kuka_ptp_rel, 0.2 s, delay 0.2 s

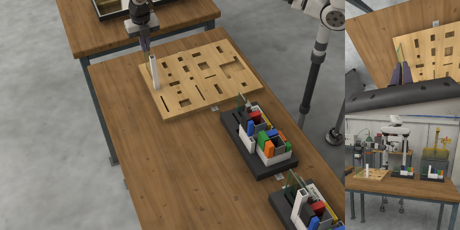R joints 58 98 -86 58 95 -98 -82, 814 -318 129, 0 0 -100, -99 13 0, 5. Torso joints 627. Base. Camera 1192 811 1071, -25 -62 -74, -89 45 -8

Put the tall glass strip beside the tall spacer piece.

PTP_REL {A1 -1.97, A2 3.40, A3 1.04, A4 -4.66, A5 1.29, A6 -3.40, A7 -2.07}
GRIP(0.0)
